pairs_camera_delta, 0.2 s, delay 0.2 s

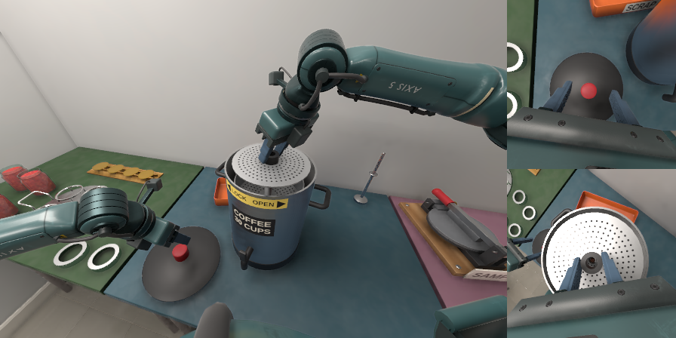R 41 -35 411, -25 54 81, 79 -36 49, 36. L -212 174 468, 16 51 85, 92 23 -31, 70. Base. Head -10 36. Camera 545, 0 -81 -59

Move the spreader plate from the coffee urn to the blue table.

R: position x=+59 y=-40 z=+1 rotation rx=-0.1 ry=+5.0 rz=+3.6 grip=-36 | L: position x=+1 y=-79 z=-57 rotation rx=-0.2 ry=+0.0 rz=+0.1 | base forward=+0 left=+0 turn_left=+0.0 | head pan=+0.0 tilt=-0.1
